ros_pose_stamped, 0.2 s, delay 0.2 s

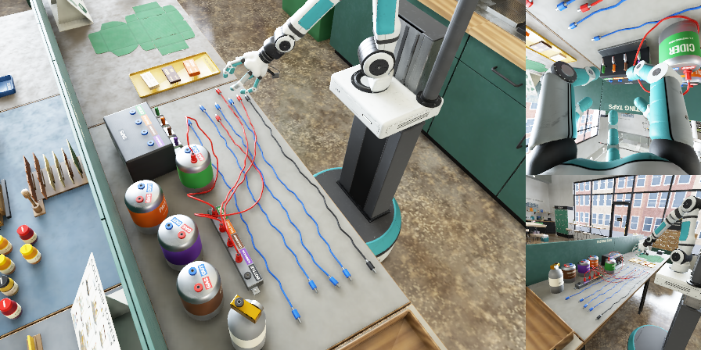R 506 -244 308, 62 -34 -71, 78 35 52, 75, tips 0 -45 146, 43 -14 146, 26 37 146, -27 36 146, -43 -14 146. Base. Camera 1008 910 1285, -30 -56 -78, -88 47 0
pose: {position: {x: 0.5064, y: -0.2439, z: 0.3078}, orientation: {x: 0.566, y: 0.731, z: 0.061, w: 0.378}}
gripper: {position: 0.0746}
thumb: {thumb_x: 0.0000, thumb_y: -0.0454, thumb_z: 0.1463}
index: {index_x: 0.0426, index_y: -0.0142, index_z: 0.1464}
middle: {middle_x: 0.0264, middle_y: 0.0368, middle_z: 0.1464}
ring: {ring_x: -0.0269, ring_y: 0.0363, ring_z: 0.1465}
little: {little_x: -0.0433, little_y: -0.0139, little_z: 0.1464}
base: {forward: 0.0000, left: 0.0000, turn_left: 0.000}

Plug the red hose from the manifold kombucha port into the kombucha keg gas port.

pose: {position: {x: 0.4742, y: -0.3099, z: 0.2688}, orientation: {x: 0.500, y: 0.817, z: -0.026, w: 0.286}}
gripper: {position: 0.0749}
thumb: {thumb_x: 0.0000, thumb_y: -0.0463, thumb_z: 0.1463}
index: {index_x: 0.0427, index_y: -0.0143, index_z: 0.1463}
middle: {middle_x: 0.0262, middle_y: 0.0367, middle_z: 0.1464}
ring: {ring_x: -0.0269, ring_y: 0.0361, ring_z: 0.1465}
little: {little_x: -0.0430, little_y: -0.0136, little_z: 0.1465}
base: {forward: -0.0001, left: 0.0000, turn_left: 0.000}
